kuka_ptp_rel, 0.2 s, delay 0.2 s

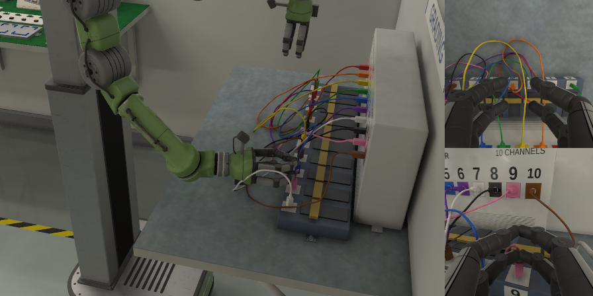R joints 23 -28 23 67 134 -51 -30, 503 -213 97, 97 24 -4, 24 -97 5, 0, tips 19 -4 145, 18 5 145, -18 5 143, -18 -5 143. L joints -6 -29 89 54 69 -157 -18, 443 159 240, -4 0 -100, 3 100 0, 28, tips 19 22 146, 18 -22 146, -18 -22 146, -18 22 146. Torso joints 835. Base. Camera 576 -1235 816, -19 81 -55, 97 25 2

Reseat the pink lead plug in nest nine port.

R: PTP_REL {A1 0.03, A2 0.06, A3 -0.03, A4 -0.06, A5 0.01, A6 -0.05, A7 0.01}
R: SET_thumb({thumb_x 0.1, thumb_y 1.7, thumb_z -1.5})
R: SET_index({index_x 0.0, index_y -2.0, index_z -2.0})
R: SET_middle({middle_x 0.0, middle_y -1.1, middle_z -2.0})
R: SET_ring({ring_x 0.0, ring_y 2.3, ring_z -1.9})
L: PTP_REL {A1 -0.05, A2 -0.04, A3 -0.01, A4 0.04, A5 -0.04, A6 0.03, A7 0.02}
